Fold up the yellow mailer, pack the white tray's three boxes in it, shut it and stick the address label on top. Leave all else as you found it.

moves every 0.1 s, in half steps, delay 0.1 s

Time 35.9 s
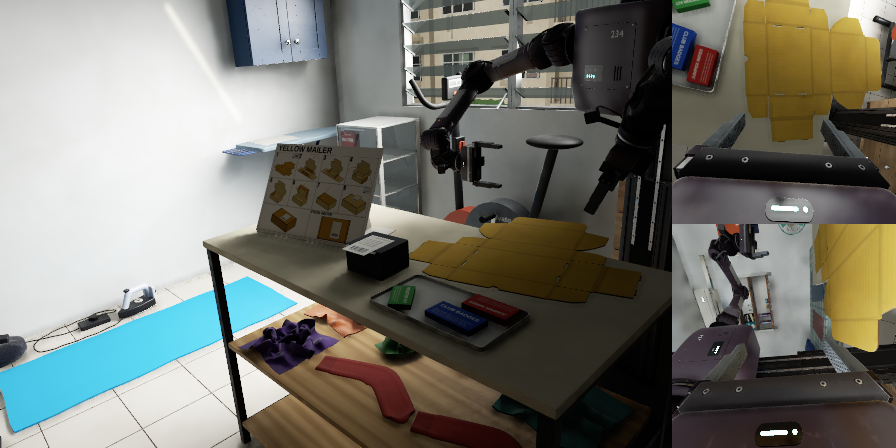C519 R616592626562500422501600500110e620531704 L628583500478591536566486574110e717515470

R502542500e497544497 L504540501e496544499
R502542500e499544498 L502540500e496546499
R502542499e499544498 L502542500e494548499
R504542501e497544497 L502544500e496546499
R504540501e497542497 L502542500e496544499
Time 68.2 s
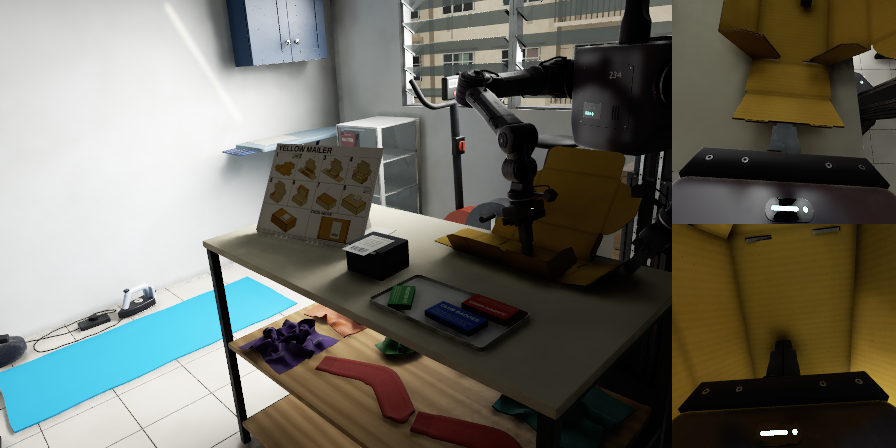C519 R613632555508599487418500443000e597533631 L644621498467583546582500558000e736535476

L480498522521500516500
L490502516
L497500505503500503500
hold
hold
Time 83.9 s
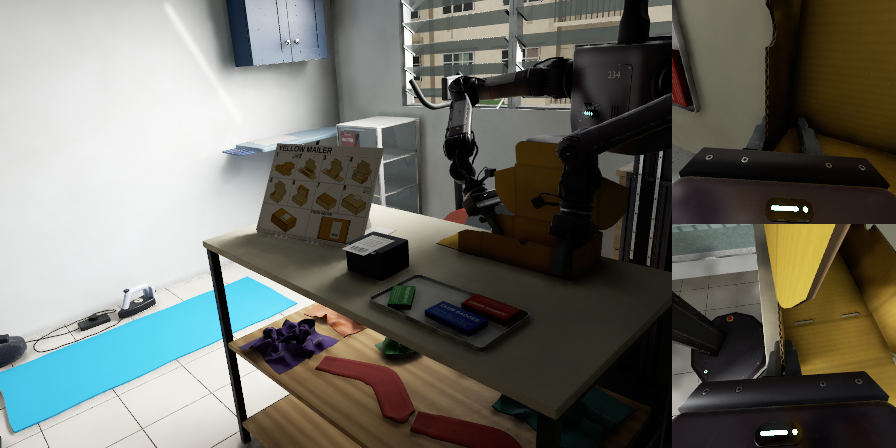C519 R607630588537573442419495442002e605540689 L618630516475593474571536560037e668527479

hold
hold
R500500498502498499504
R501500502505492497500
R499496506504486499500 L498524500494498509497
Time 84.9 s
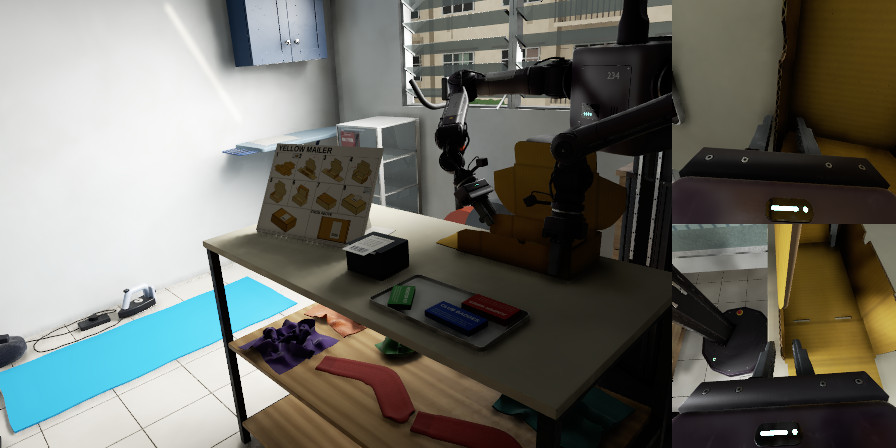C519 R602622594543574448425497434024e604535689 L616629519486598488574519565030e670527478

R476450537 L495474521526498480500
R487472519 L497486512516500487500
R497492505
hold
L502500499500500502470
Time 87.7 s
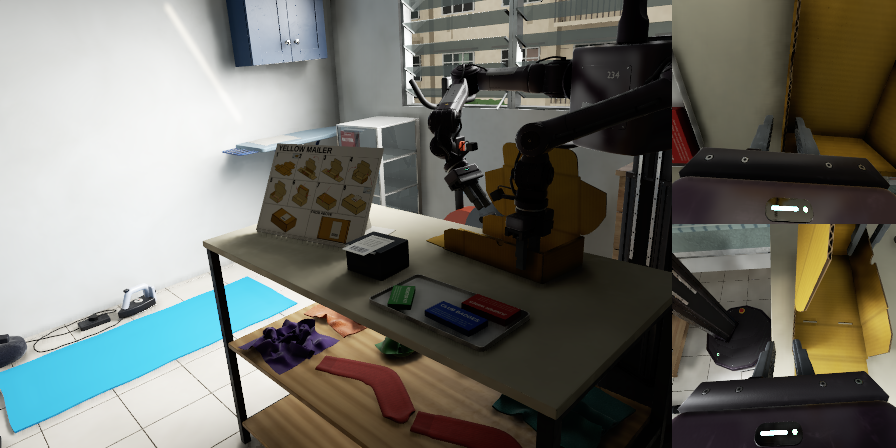C519 R597613600543574448425497434024e608530695 L600625520497600503583501556031e660525485

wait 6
R504498501 L504498499
hold
R504498499 L504498499
hold
hold
hold
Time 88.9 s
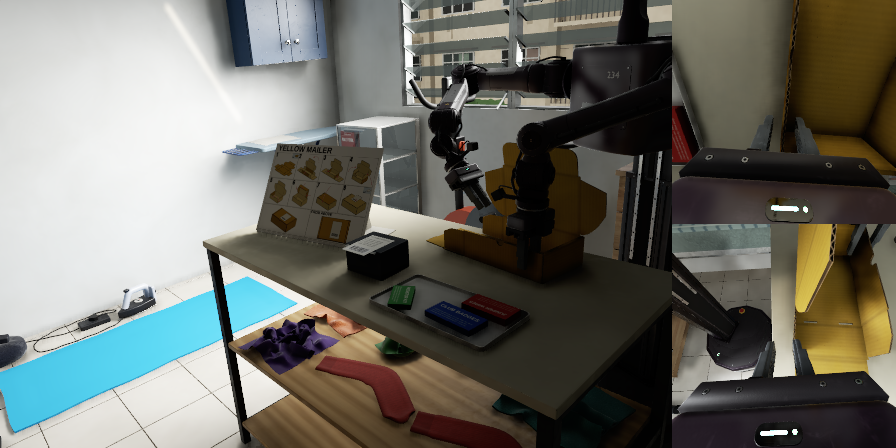C519 R598613600543574448425496434024e608530695 L600625520497600503583501556031e660525484

R494540523516514508476 L503464503500500502500
R487576542529526516500e503506505 L505430503499500506500
R494554532520518511500 L507418506498500508500
R499514510507506506500 L511426513500500506479
L523456547511500499500
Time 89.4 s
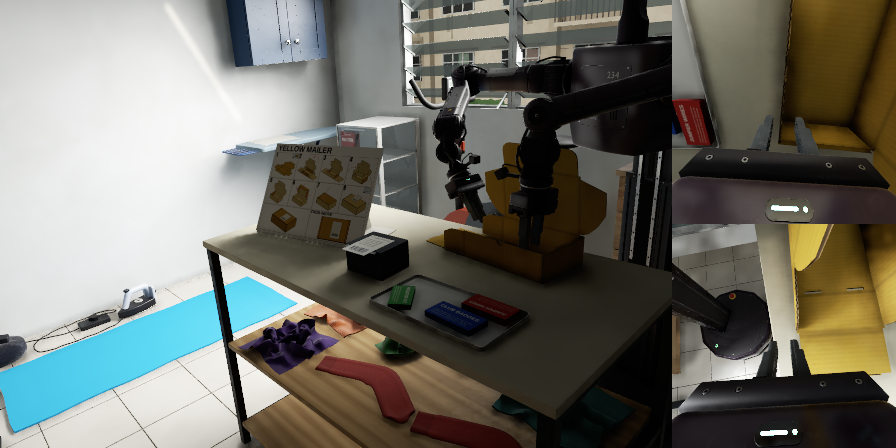C519 R596624606531584454418499443003e609531696 L601609522493600502583505556031e666518482

L536494579520500493476e496508501
L528538569516500496500e486520505
L514568541506500500488
R502498500 L509574523
L505564514
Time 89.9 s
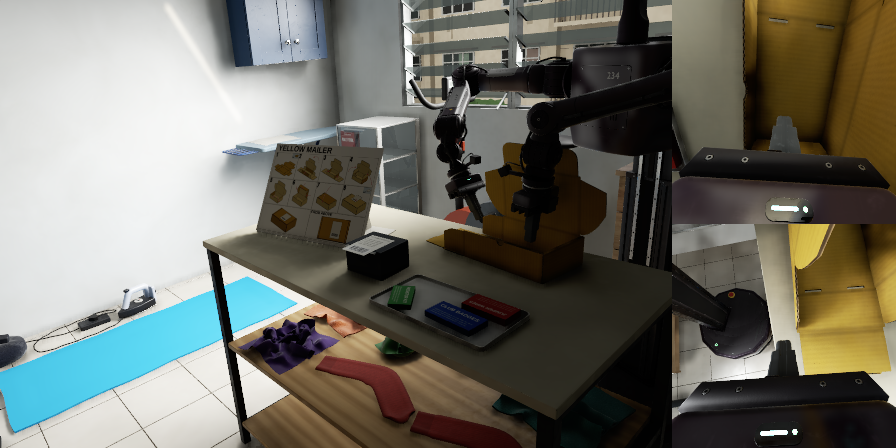C519 R596624606530584455418499443000e609531696 L607618536496599512583497556000e664522483

L504554507
L503548503
L502536500
L502526500
L502520500
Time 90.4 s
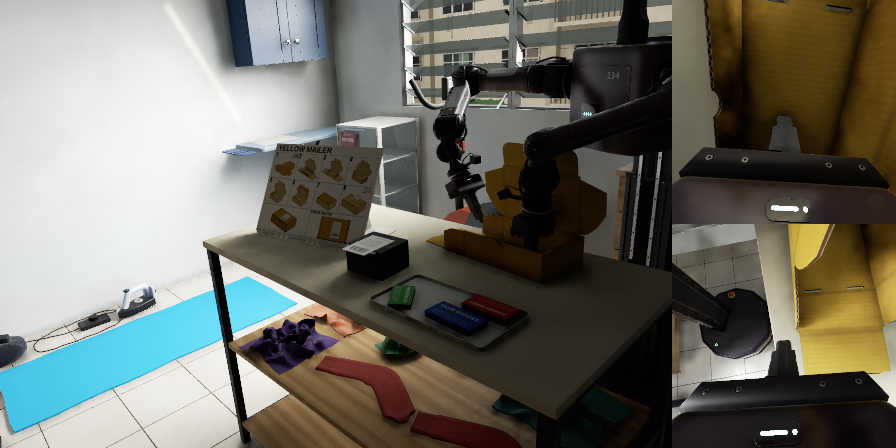C519 R596624606530584455418499443000e609531696 L607632538496599512583497556000e660531484

L502518500
L502520499e492504506
hold
hold
hold
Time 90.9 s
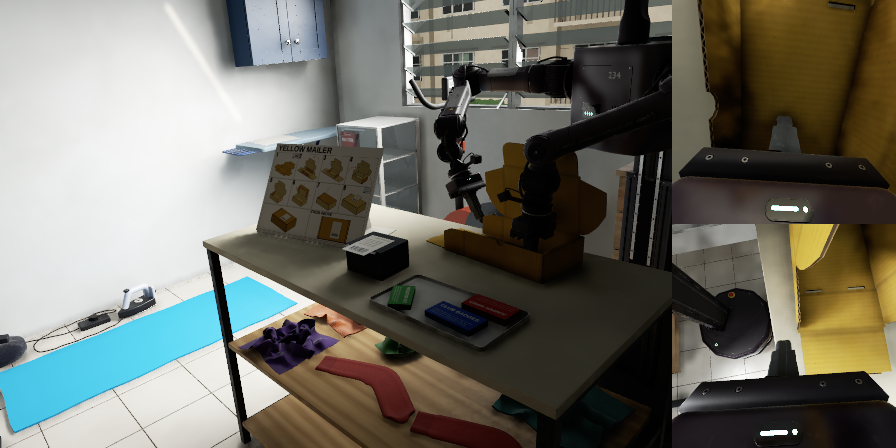C519 R596624606530584455418499443000e609531696 L607632538495599512583497556000e659530485

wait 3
R499498498
hold
hold
R500500498
hold
R513500483
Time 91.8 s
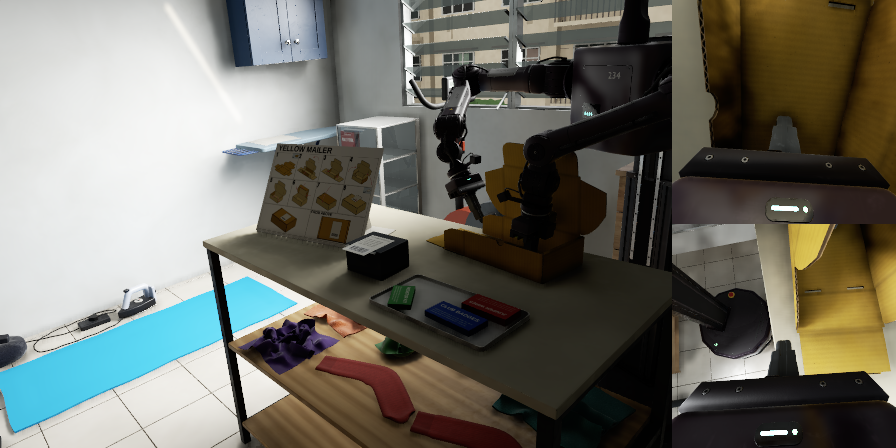C519 R596624606530584455418499443000e609531696 L607632538496599512583497556000e659530485

R534500455
R523500442501500496500
R485496447503498488500
R458494454507494481500
R456492454513490474500e451488391
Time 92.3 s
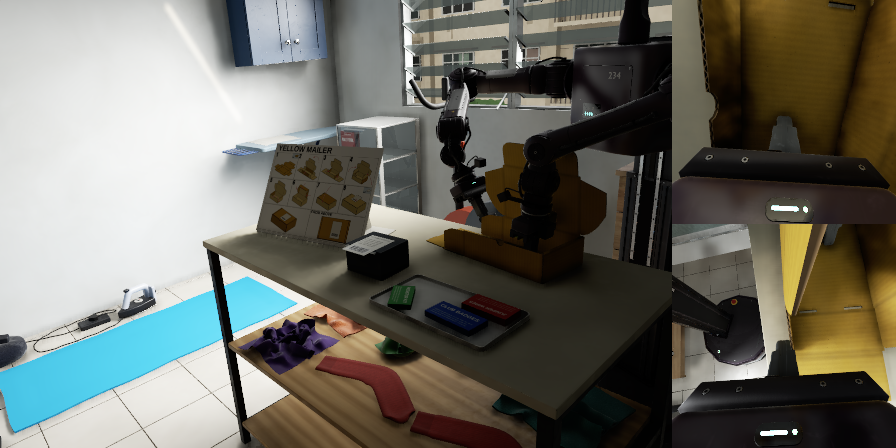C519 R597623594536583457419505442000e604533688 L607632538495599512583497556000e659530485

R465490450521490474500
R477488445531488477500
R494488441537486483500
R511490439541488492500
R526494445537490499500
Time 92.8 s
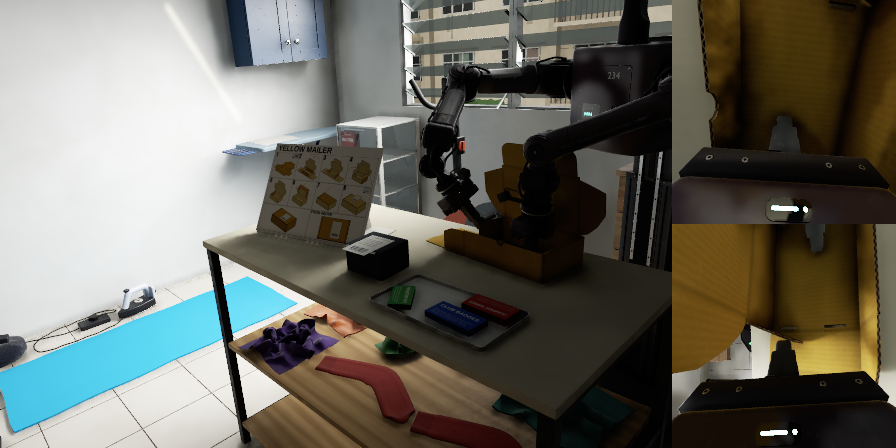C519 R591621579557581484430537440000e594529650 L607632538496599512583497556000e659530485

R541496451529490501500
R554498466521492497500
R565500488517496492500
R536500505507498496500
R476502513495500505500
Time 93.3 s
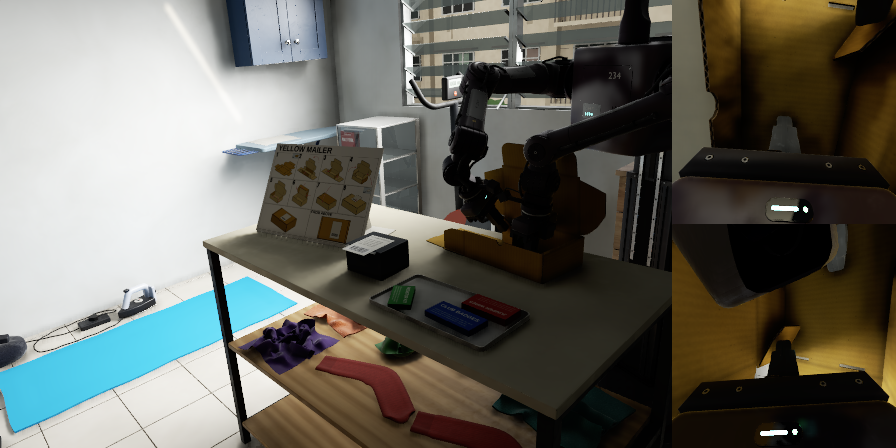C519 R604620570560580506435553445000e599528623 L607632538495599512583497556000e659530485

R434502523486504513500
R427504535483506518500
R425488526479506528500
R418458498472508538500e487464592
R412446474469508540500e495466567
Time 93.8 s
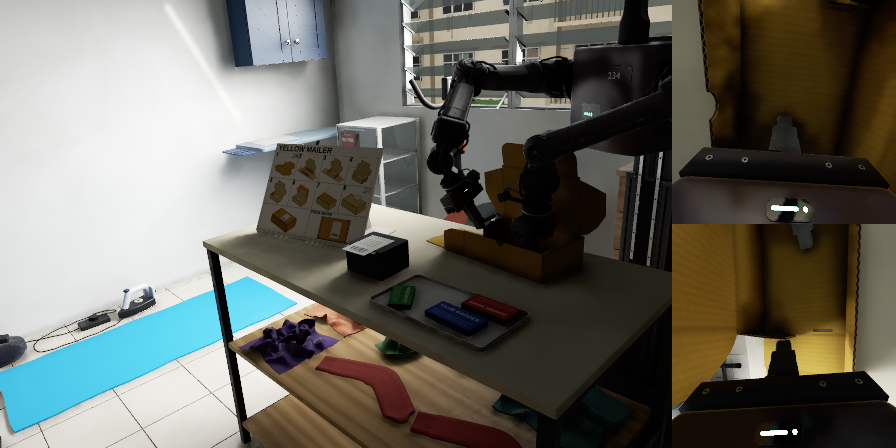C519 R586618576544589491425531442000e596525637 L607632538496599512583497556000e659530485

R406458462475508533500e501484521
R402480457484506523500e502500478
R402498455490504516500e504514445
R426532465494502509500e503534439
R469574484497500503500e501552457
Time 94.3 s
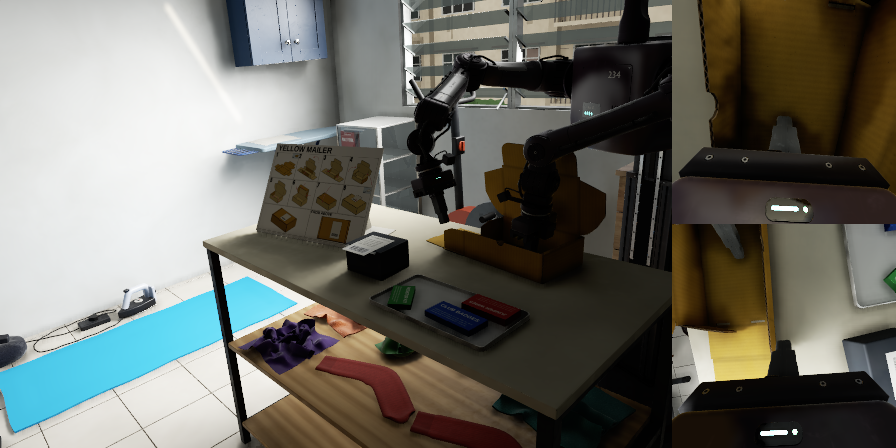C519 R560612565520594472418501443000e596521640 L607632538496599512583497556000e659530485

R502576500e497544487
R518540509
R532510519
R547500524
R556502524
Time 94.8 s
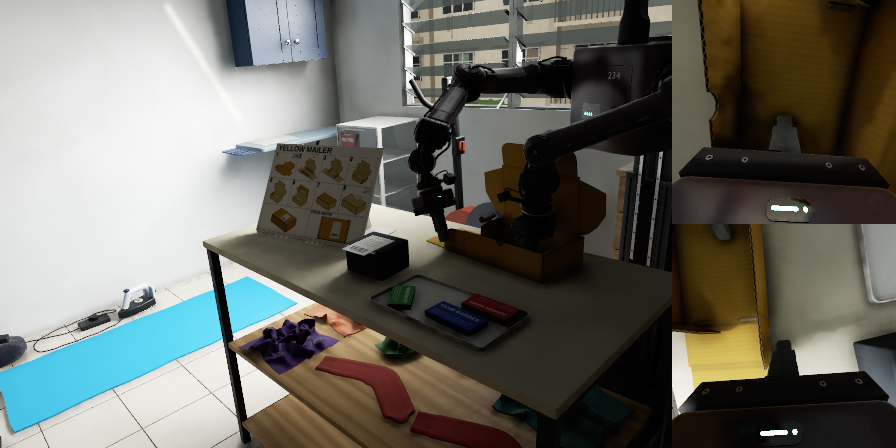C519 R563623566519594471418500443000e595528639 L607632538495599512583497556000e659530485

R558500517500500500500
R561500503
R561502489
R554502472
R544500457
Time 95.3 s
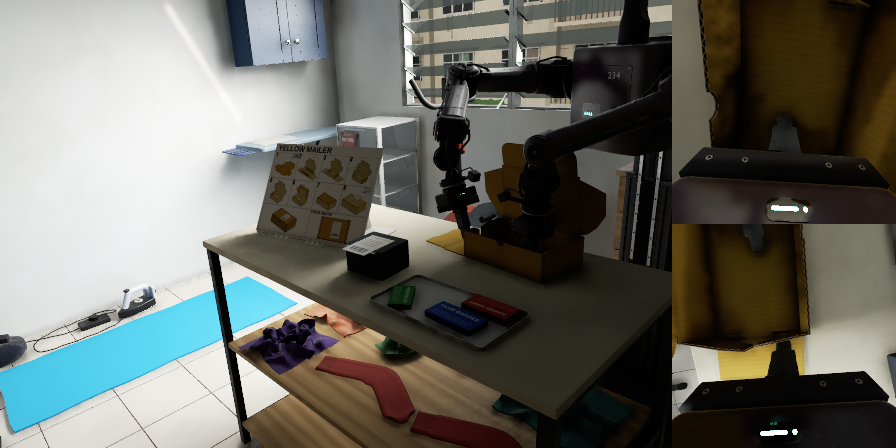C519 R580624566519594471417499444000e594528650 L607632538495599512583497556000e659530485

R526500445
R503500439e505500437
R497500470499500498500e504502468
R503498528495500495500e495502536
R503498571489498485500
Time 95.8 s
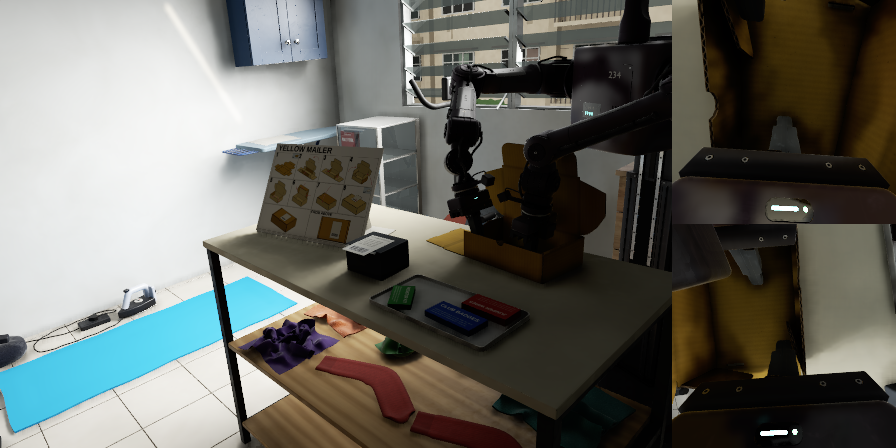C519 R583623557520594471418500443000e595529641 L607632538495599512583497556000e659530485

R491496584484498475500
R476498587494498484500
R459502591515500508500
R449502594530500526500e505458514
R444502597535500532500e505454503
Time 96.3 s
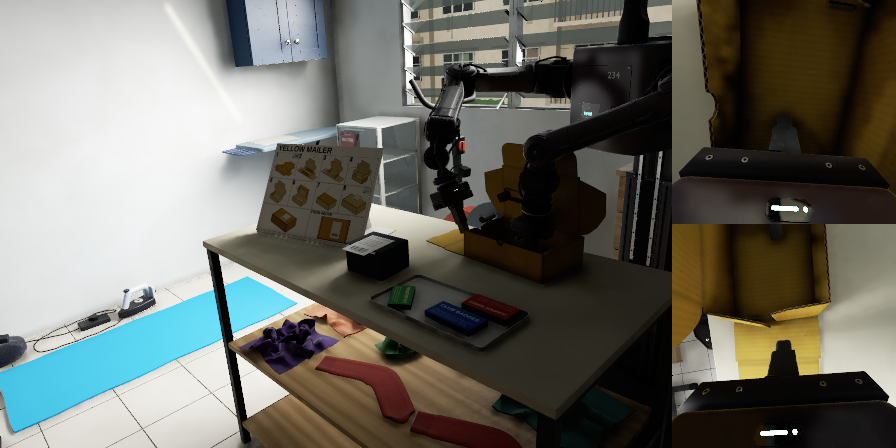C519 R577623581525593472418505443000e595528659 L607632538496599512583497556000e659530485

R445504595533500531500e505462503
R448506590532500529500
R460518568525500523500
R479538536514500512500
R491544512505500505500e494532490
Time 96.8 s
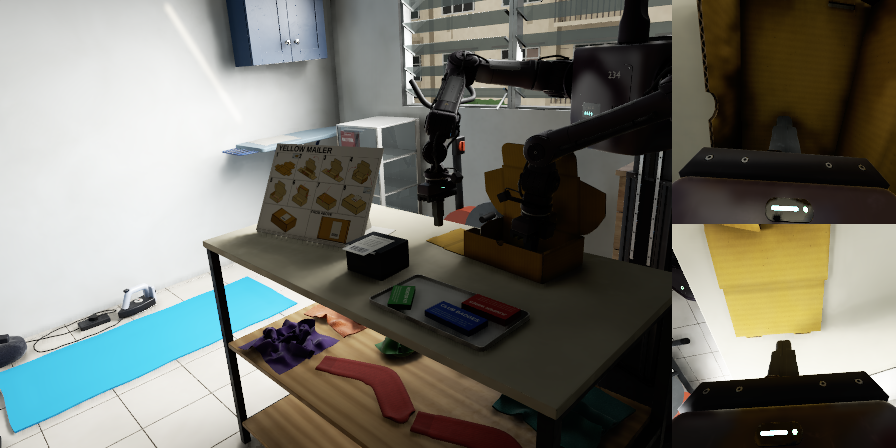C519 R564626603501600498418500443000e596520661 L607632538495599512583497556000e659530485

R497536503e495534495
R503522497e497524497
R509510488
R513504483
R516504479
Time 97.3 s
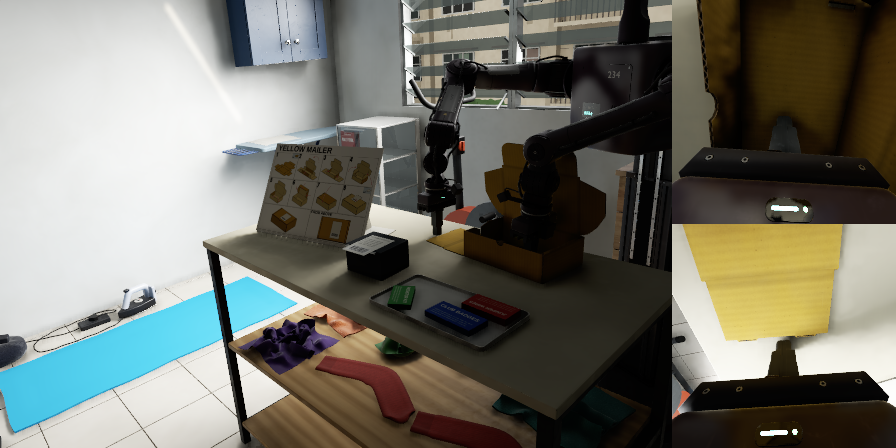C519 R564633604499600499417499444000e595525660 L607632538496599512583497556000e659530485

R513504481
hold
hold
R510500486
R510496486
R510490484
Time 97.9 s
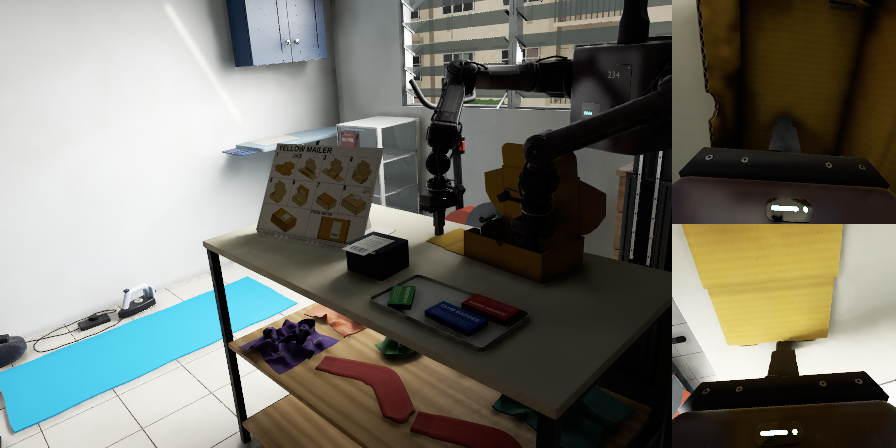C519 R565633603498600500417499444000e595526659 L607632538496599511583497556000e659530485

R512482485
R513478483495498495500
R513476481490498491500
R514474479484498490500
R516474479479498486500
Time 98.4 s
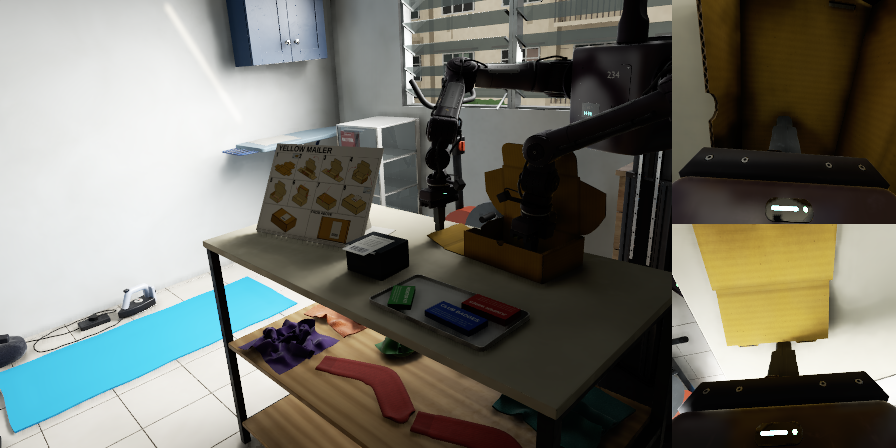C519 R565629602501600498417500444000e595524661 L607632538496599511583497556000e659530485

R517474475470498480500
R517476473461498474500
R517480473454500468500
R517486473449500464500
R514488470453500467500
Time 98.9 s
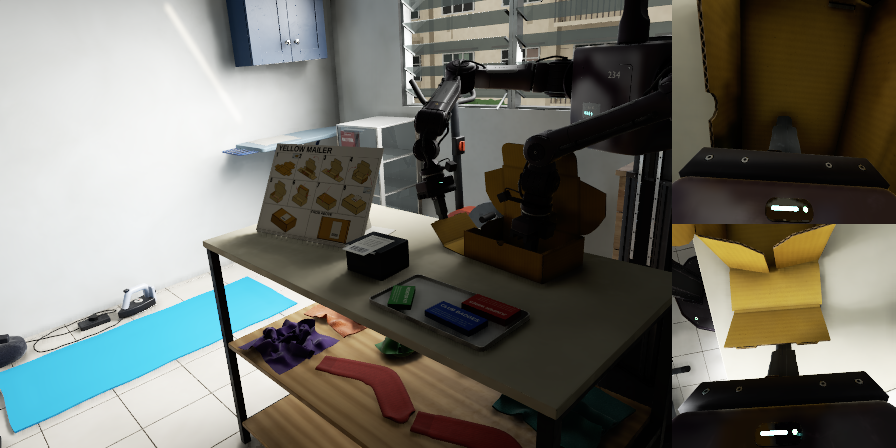C519 R569622597520593470418499443000e597527673 L607632538495599512583497556000e659530485

R510490468459500473500
R512494468470500480500
R515498473479500486500
R511500482487500493500
hold
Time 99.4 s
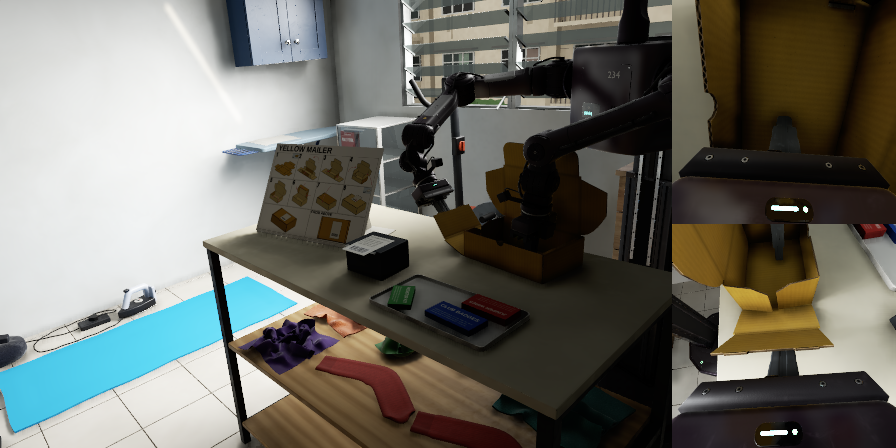C519 R572620589540570441418499443000e599537677 L607632538496599512583497556000e659530485

R500498498
hold
R500502498
R503516495
R506532491
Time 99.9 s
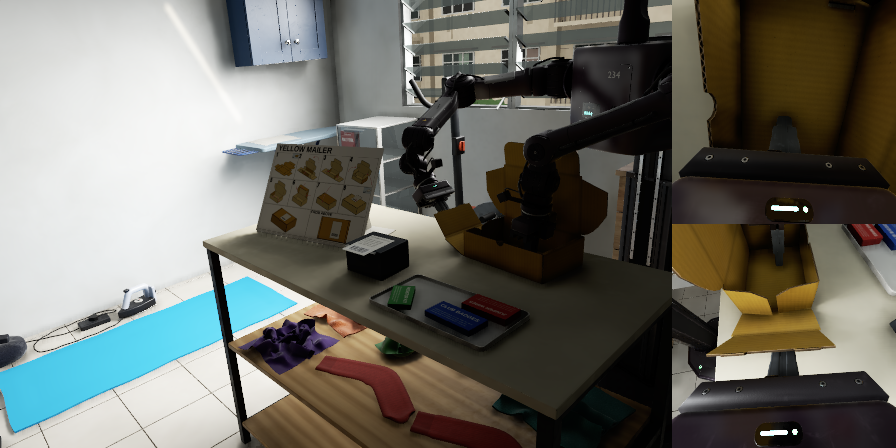C519 R572621589540569440417499444000e599538677 L607632538496599512583497556000e659530485

R506540491502500500500e494512482
R506538491504500501500
R511528482505500503500
R517512475507500506500
R523484473507500506500
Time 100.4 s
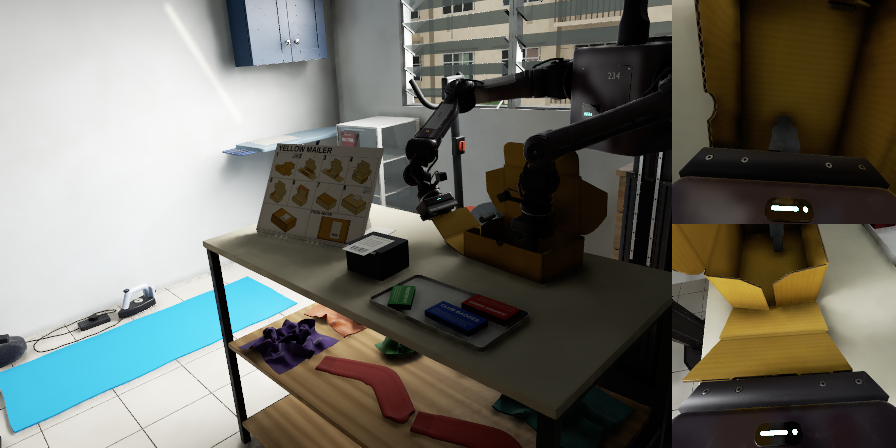C519 R575630585539572442418499443000e598541673 L607632538496599512583497556000e659530485

R523458473507500504500
R530452464507500504500
R533460459509500506500
R536470454512498509500
R535476453514498510500
